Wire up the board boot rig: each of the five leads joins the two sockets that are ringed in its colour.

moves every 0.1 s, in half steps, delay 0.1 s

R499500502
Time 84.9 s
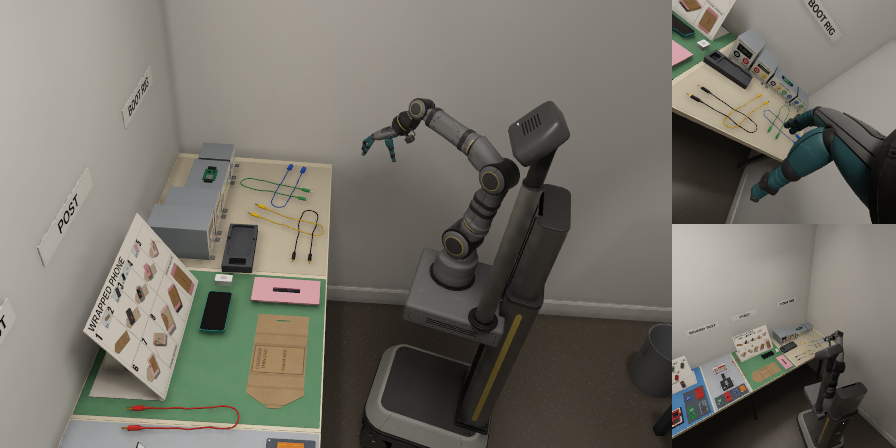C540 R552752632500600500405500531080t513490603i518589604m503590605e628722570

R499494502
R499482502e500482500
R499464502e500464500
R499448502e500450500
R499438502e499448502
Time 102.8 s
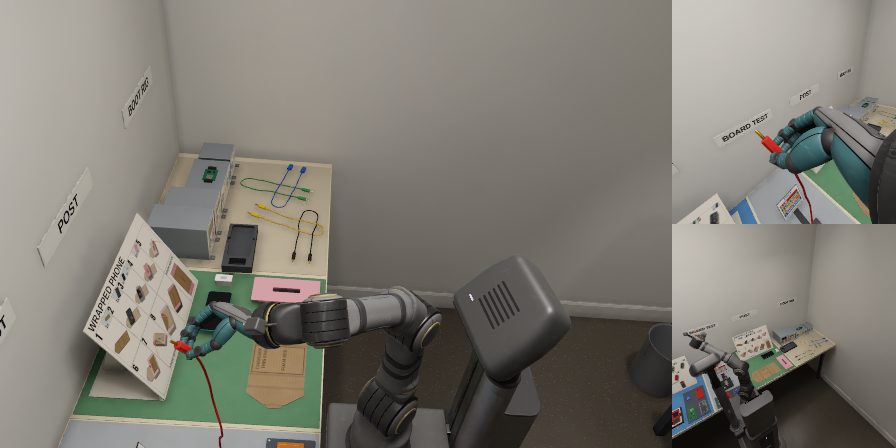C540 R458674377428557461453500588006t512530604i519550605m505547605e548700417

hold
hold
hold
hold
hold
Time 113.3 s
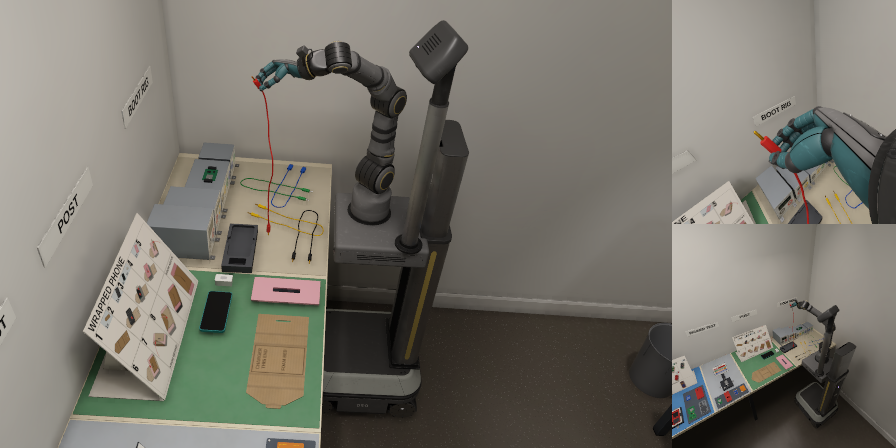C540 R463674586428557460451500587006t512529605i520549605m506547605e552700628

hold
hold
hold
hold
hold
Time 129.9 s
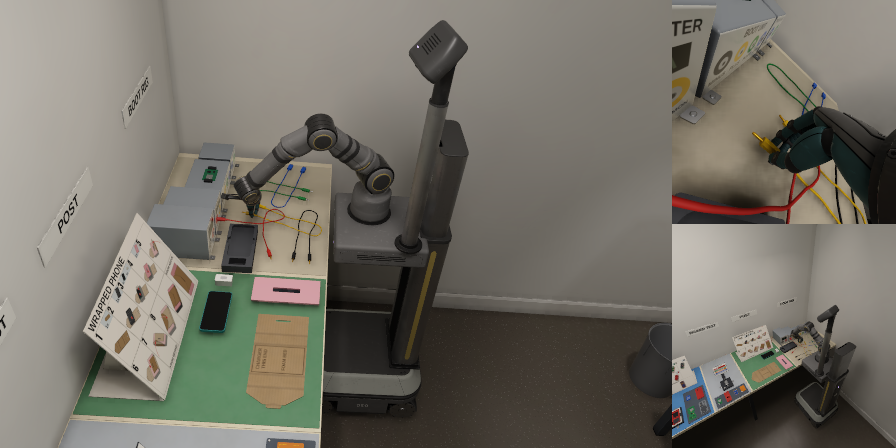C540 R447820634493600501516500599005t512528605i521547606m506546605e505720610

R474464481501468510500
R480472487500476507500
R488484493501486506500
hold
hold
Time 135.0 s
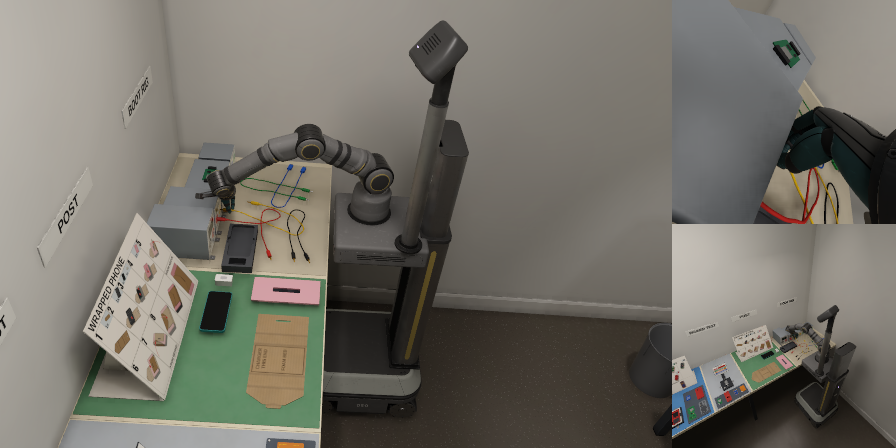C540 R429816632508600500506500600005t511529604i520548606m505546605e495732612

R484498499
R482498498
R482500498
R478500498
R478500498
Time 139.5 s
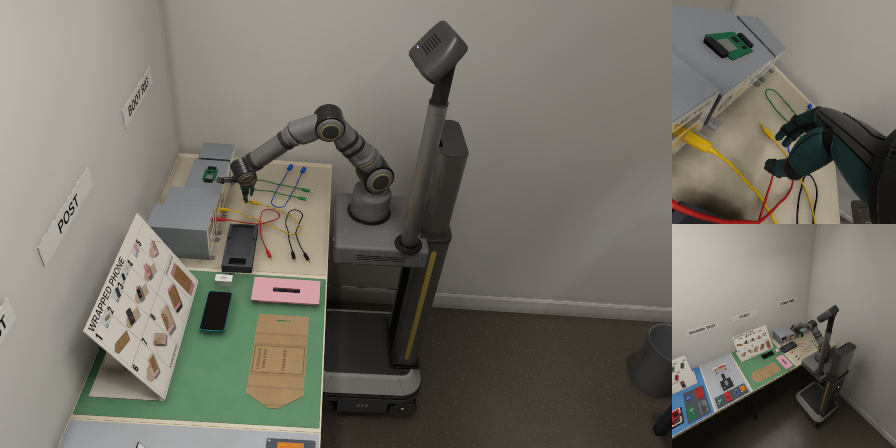C540 R450807641498600500518500598028t513519604i520559605m505560605e512713616

R570546546499538497500
R543544529499532497500
R519530514499520497500
hold
hold
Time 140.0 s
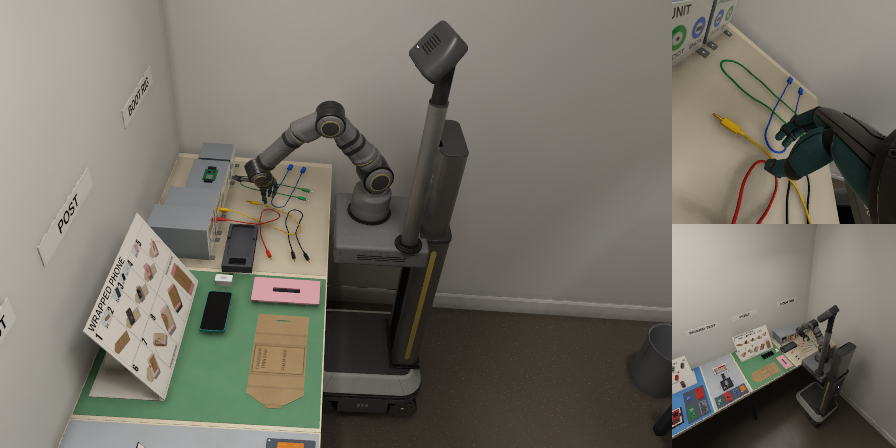C540 R462816649500600500541500591028t513519604i520559605m505560605e509714617

hold
R485506512500492500500
R470512526500482500500
R452524538500472500500
R444530543500470500500
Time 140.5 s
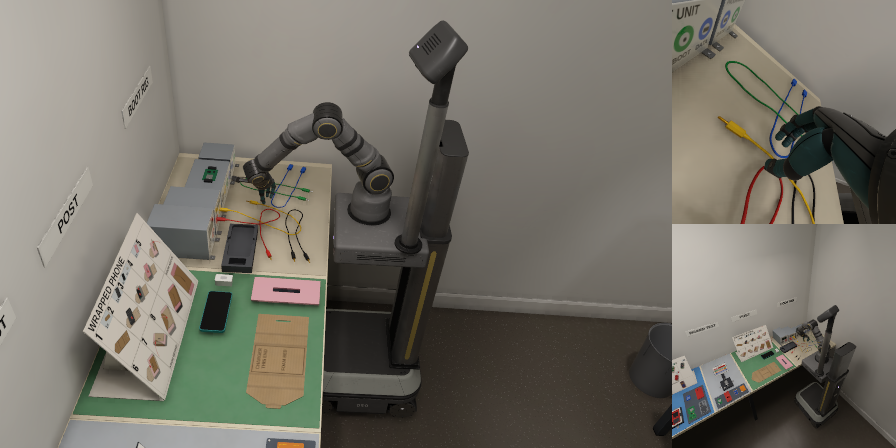C540 R458818652500600500533500594028t513519604i520559605m505560605e507716618

R451538533500478500500
R464538520
R479536508
R491530504
R496520502
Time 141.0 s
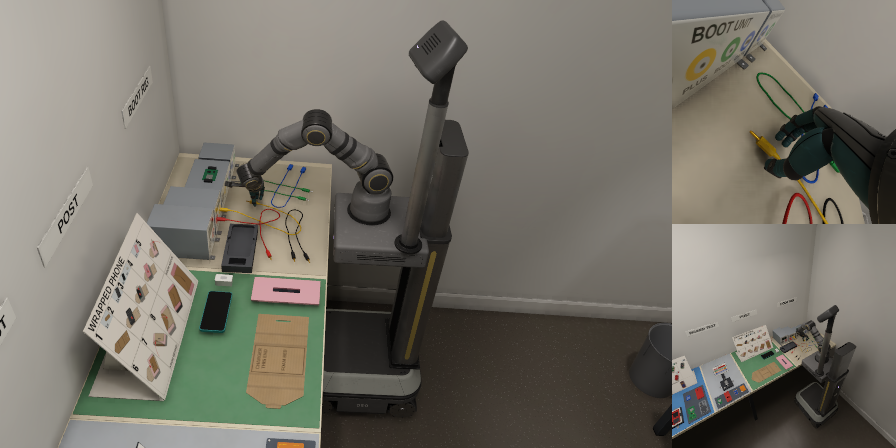C540 R450826656501600500524500597028t513519604i520559605m505560605e500723619

hold
hold
hold
Rt500505500i500497500m500496500
hold
Ri500496500m500496500
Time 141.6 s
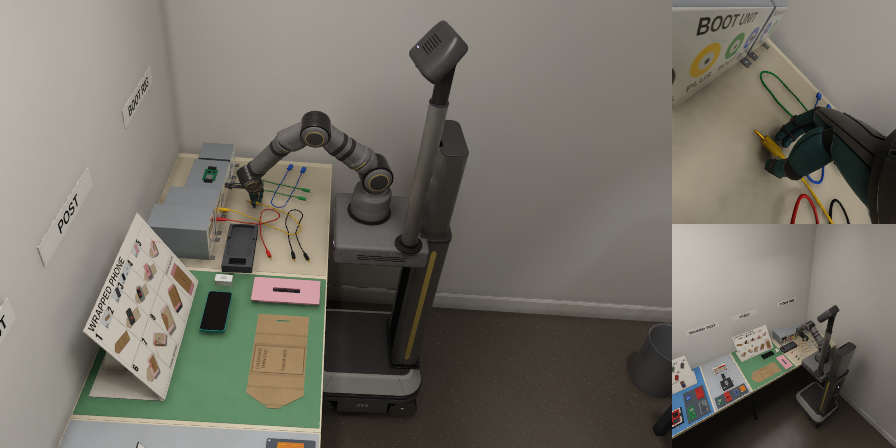C540 R450827656500600499524501597024t512520605i520557605m505556605e499724619

Rt501505500i500497500m500496500
Rt501505500i500496500m500496500
Rt501505500m500496500
Rt501506499i500496500m500495500
Rt500506499i500496500m500496500
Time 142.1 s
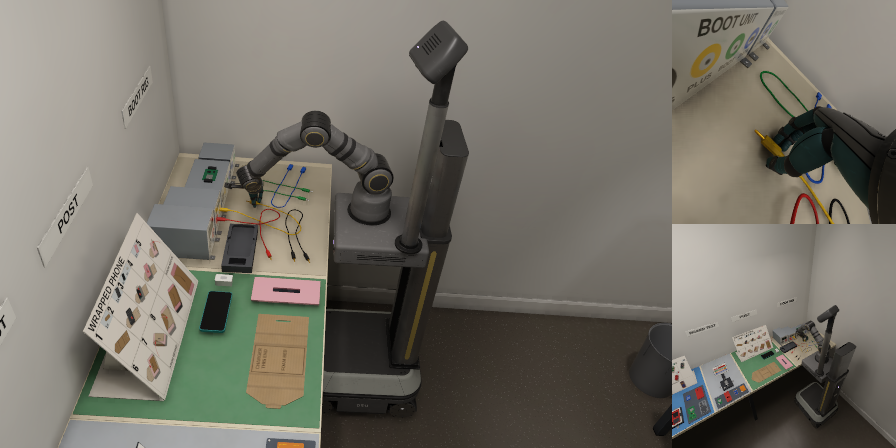C540 R450827656500600499524501597015t512523605i520552605m505551605e499723619

Ri500496500m500495500
Rt500505500i500496500m500495500
Rt500505500i500496500m500495500
Rt501500500i500496500m500497500
Rt501504499i499499500m500499499
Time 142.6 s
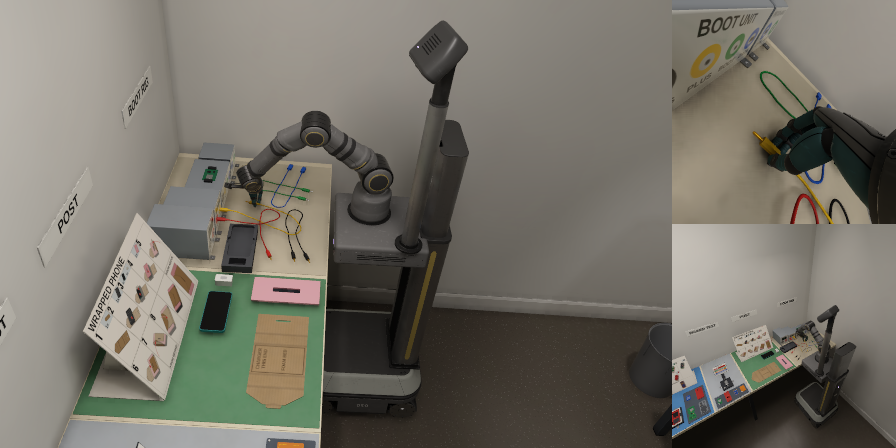C540 R450827657500600500524500597008t512525605i520547606m505545605e499723619

Rt501510497i499498499m500497498
Rt501515495i499496498m500496497
R502504501
Rt501513496i499494498m499494497
hold
hold
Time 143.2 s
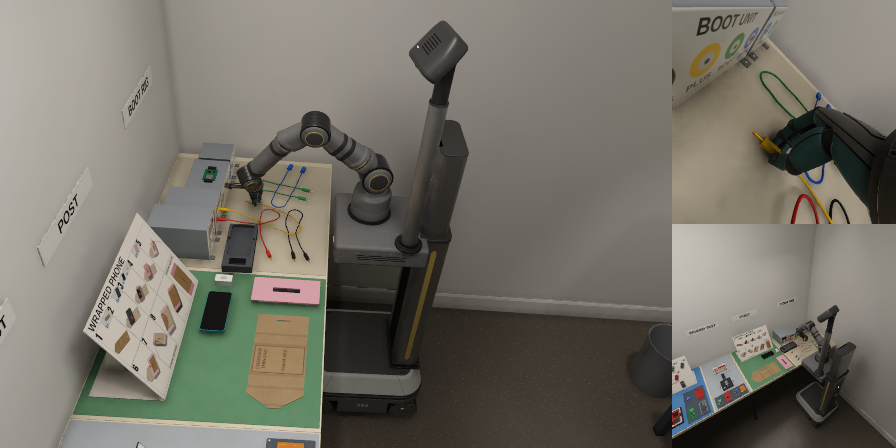C540 R450827657500600500524500597006t512528604i520547605m505545605e499724619

R495490504502492504500
R487474509502484508500
R480456513501476513500
R479446515502472515500
R479448515502472515500
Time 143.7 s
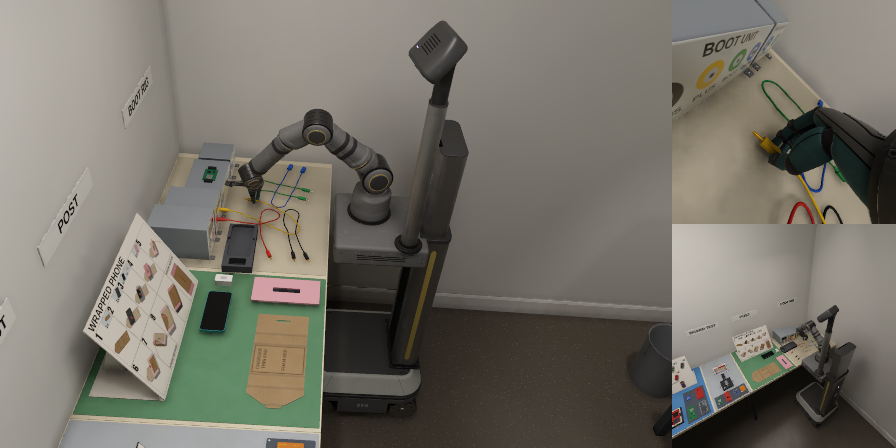C540 R447821658493600501512500599006t512528604i520547605m505545605e504719618

R483458513503478511500
R489476507500486507500
R495490504
hold
hold
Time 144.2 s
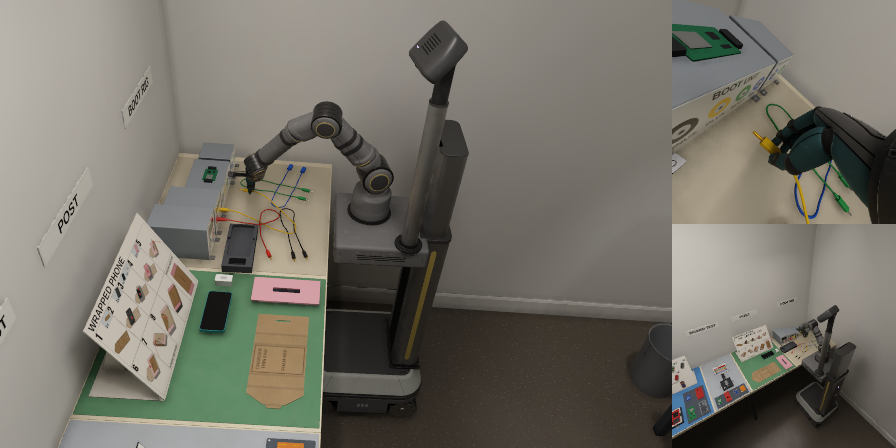C540 R444815660488599500501500600006t512528604i520548605m505545605e508715619

R482500503501504491500
R466502502501506484500
R453504503499508478500
R451506502499508478500
R457504504499506483500
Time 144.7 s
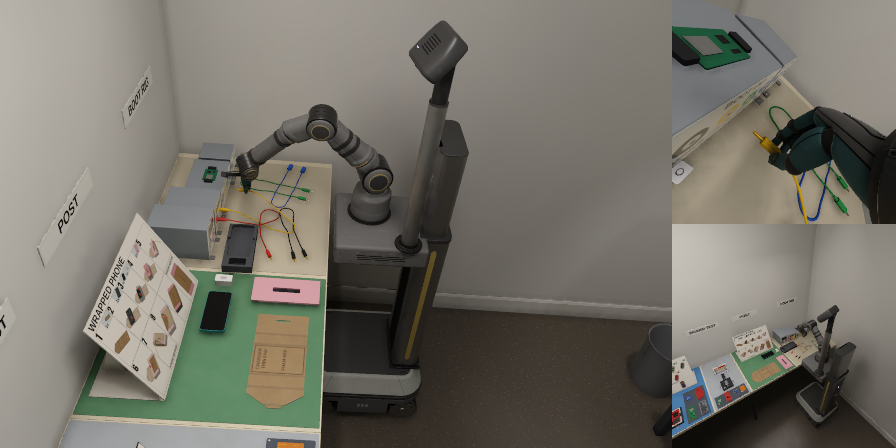C540 R439816660497600501505499600006t512528604i520548605m505545605e501722621

R466504502497504489500
R476502501499502494500
R480500502
R481500500
R483498501
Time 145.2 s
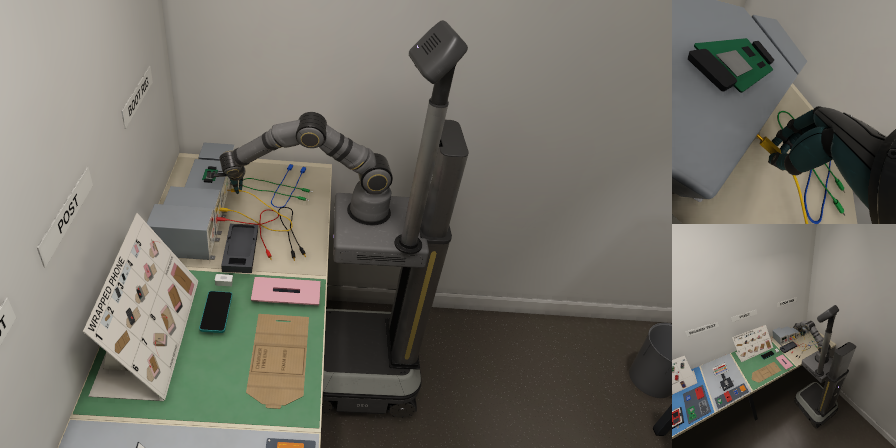C540 R432816660504600500507499600006t512528604i520548605m505545605e496728622

R487500501
R492498502
hold
hold
R507498500
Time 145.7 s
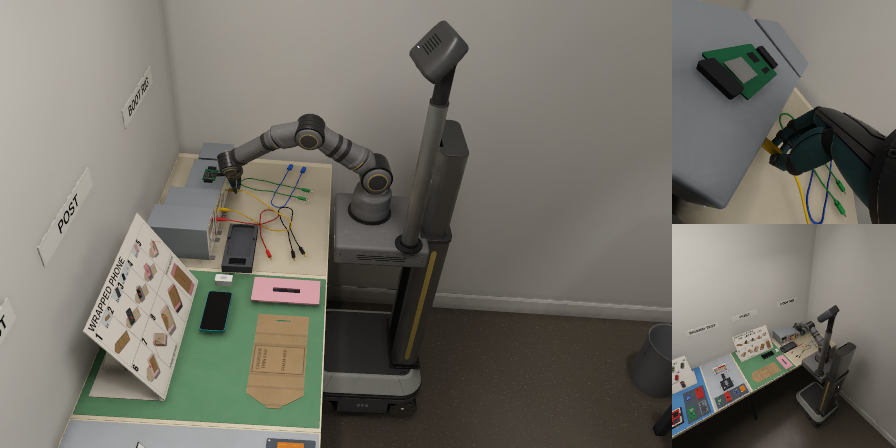C540 R431816661505600500508499600006t511528604i520547605m505545605e495729622

R524498499500498504500
R546496498501496513500
R562494499501492522500t501511497i499496498m500495498
R563494497501490524500i499495498e556440490
R553496498499492521500t501512496m500494497
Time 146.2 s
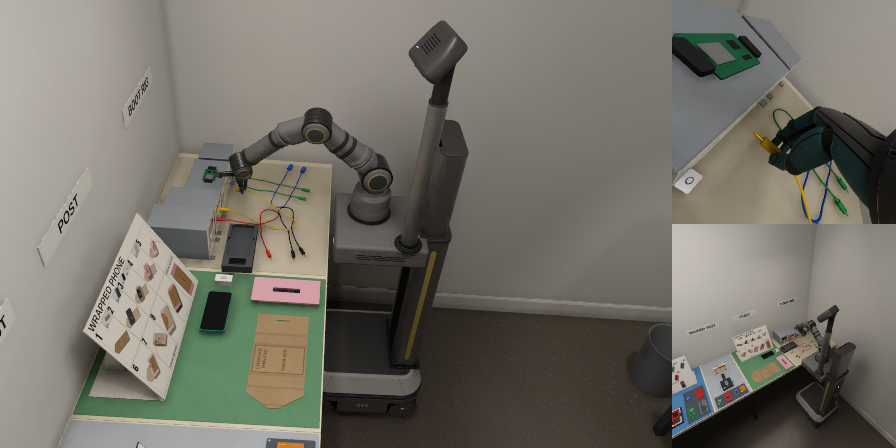C540 R441815660492600501503499600006t512528604i520548605m506546605e503719620

R534498498500496512500
hold
hold
hold
R483500501500502493500
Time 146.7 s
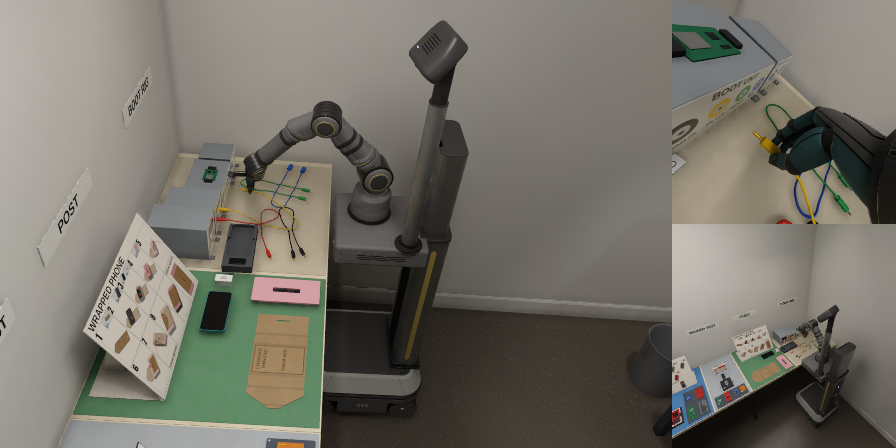C540 R444815660488599501502500600006t512528604i521548605m506546605e507715620

R467502503500506486500
R456504503499510478500
R453506503498510477500
R458504502497508482500
R466504502499506487500
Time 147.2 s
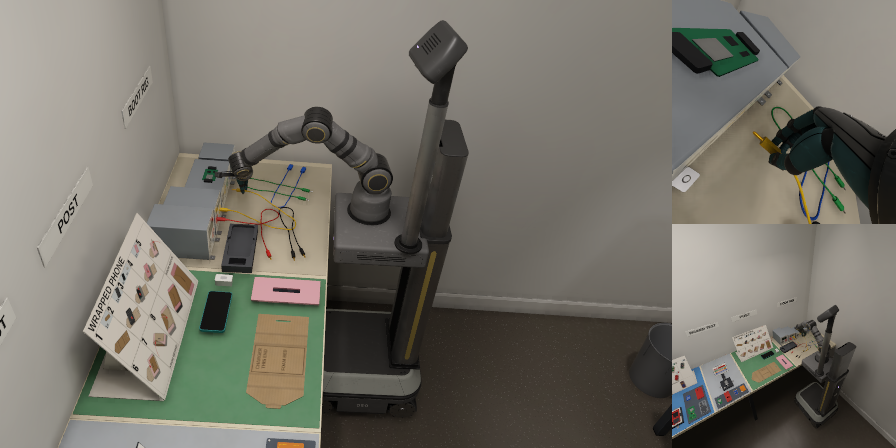C540 R435816660503600500508500600006t512528604i521548605m506546605e499724622

R476502501
R478500501
R480500502
R482500503
R487500501
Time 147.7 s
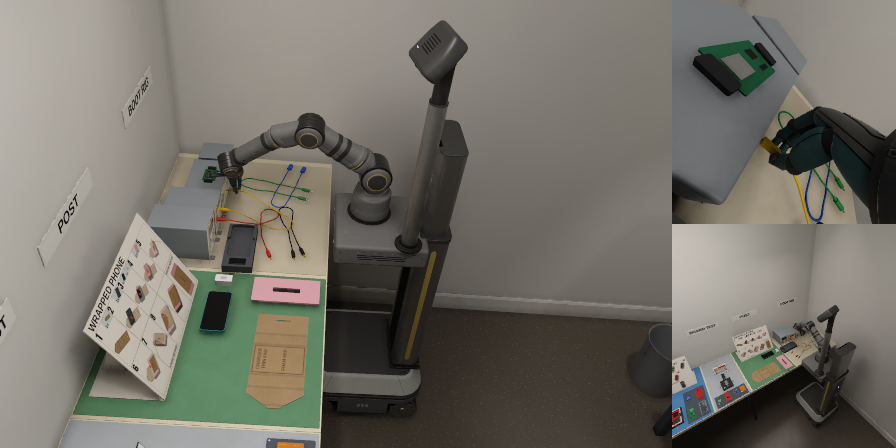C540 R431817660505600500509499600006t512528604i521547605m506546605e495729623

Rt501510497i499496499
Rt501508498i499497499m499495498
hold
hold
hold
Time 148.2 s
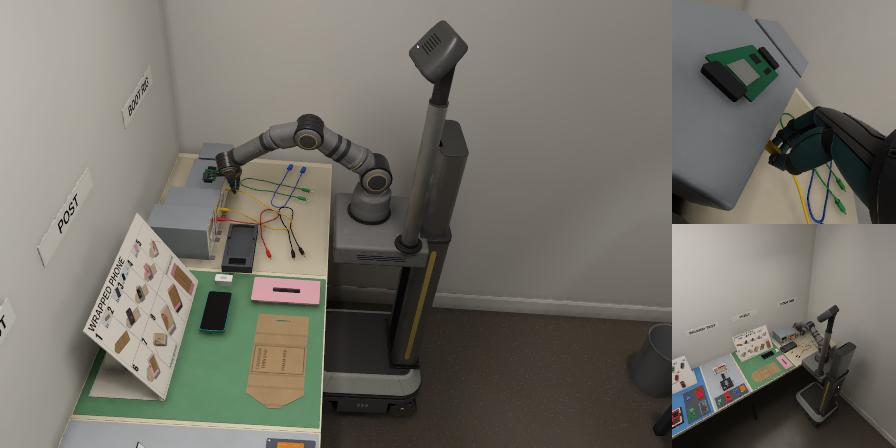C540 R430816660505600500509499600006t512527604i520548605m506546605e495729623

R494500501t501511497i499496499m499494497
R490500501t501512497
R487500501
R486498500t502513496i499495498m500493496
R486498500t502515495i499494498m500492496
R485498498t503516494i499493497m499491495
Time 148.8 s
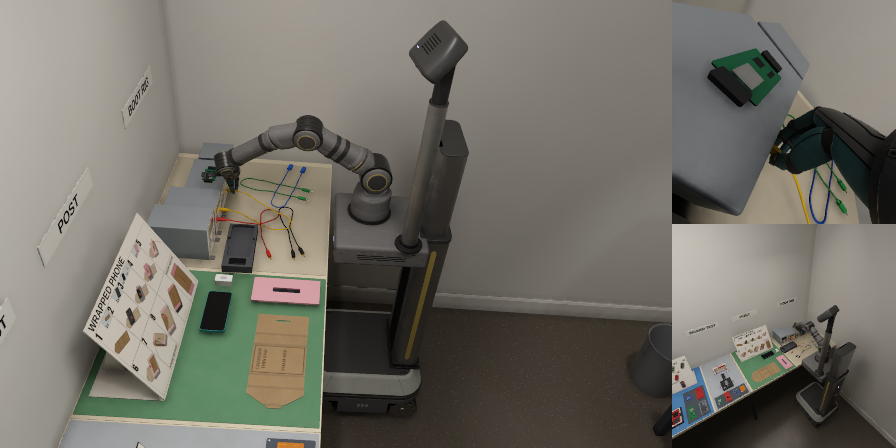C540 R429816660505600500509499600006t511528604i520547605m506546605e494731623

R483500497
R481500497
R479500496
R481500497
R483500497
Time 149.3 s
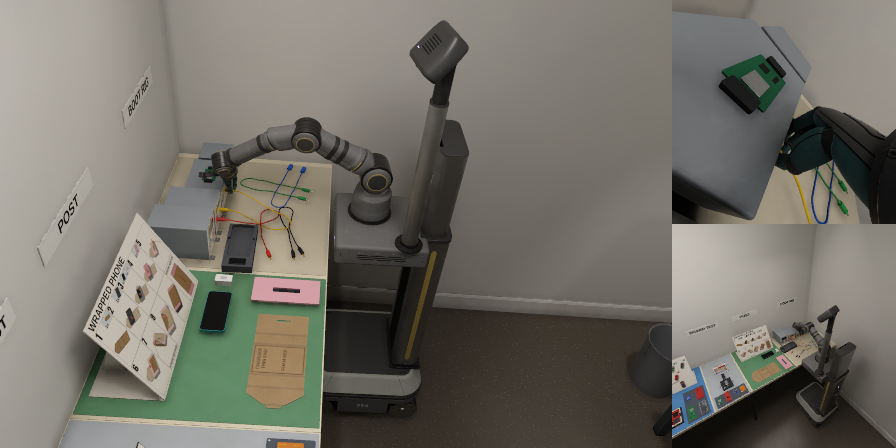C540 R427816660505600500510499600005t510529604i521548605m504546605e492733623

hold
R494500498
R500500500
R506500502
R508500503
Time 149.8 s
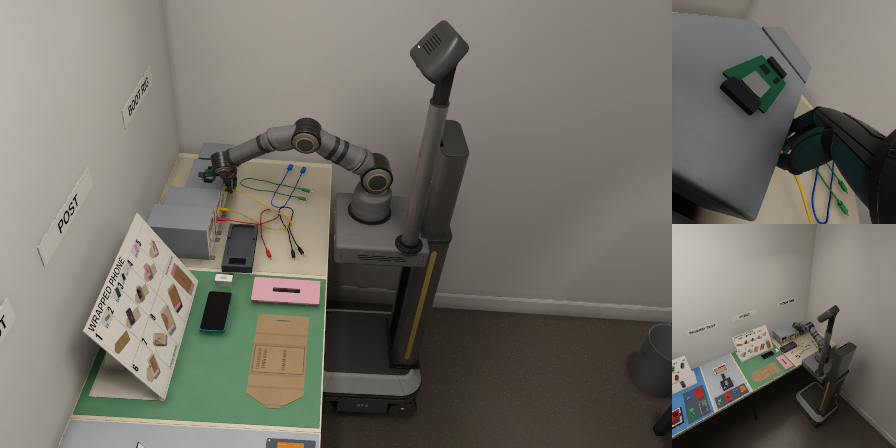C540 R427816660505600500509499600005t510529604i521548605m504546605e493732623

hold
hold
hold
Ri497492497m501492496
Rt503510497i498497499m501496498
Rt502499500i499505500m501506500
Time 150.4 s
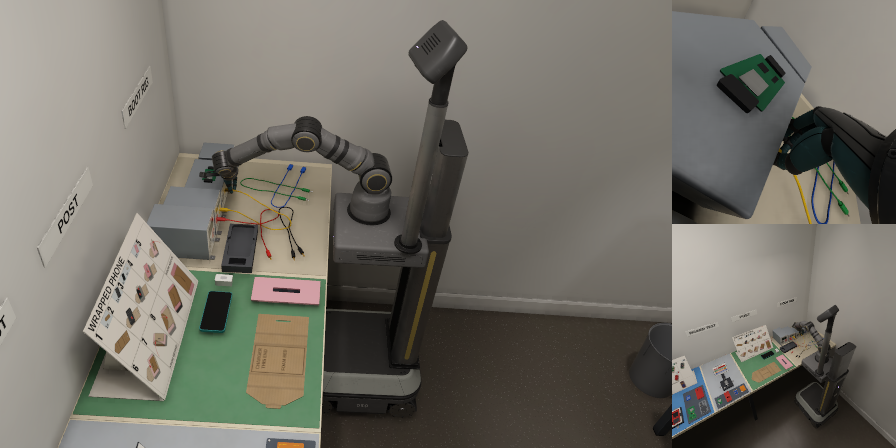C540 R428816660505600500509500600006t512529604i520548605m505547605e493731623

Rt501491500i500511500m500513500
Rt501490500i500511500m500513500
Rt500491500
Rt500496500i500503500m500503500
Rt500499500
